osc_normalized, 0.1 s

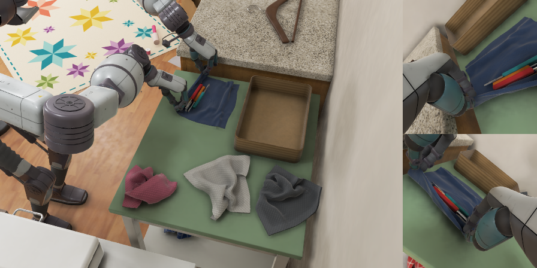R 666 140 33, 9 1 -100, 99 11 9, 0, tips 21 55 151, 30 68 154, 5 59 152. L 721 332 58, -5 17 -99, -100 4 5, 0, tips 20 -53 152, 30 -70 155, 6 -66 153. Camera 1004 -855 1079, -16 63 -76, 97 23 -1

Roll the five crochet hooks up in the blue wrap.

[0.002, -0.001, 0.012, 0.002, -0.019, 0.000, 1.00, 0.000, 0.000, 0.000, 0.000, 0.000, 0.000, 0.000, 0.000, 0.000, 0.000, 0.000, 0.000, 0.000, 0.000, 0.000, 1.00, 0.000, 0.000, 0.000, 0.000, 0.000, 0.000, 0.000, 0.000, 0.000]
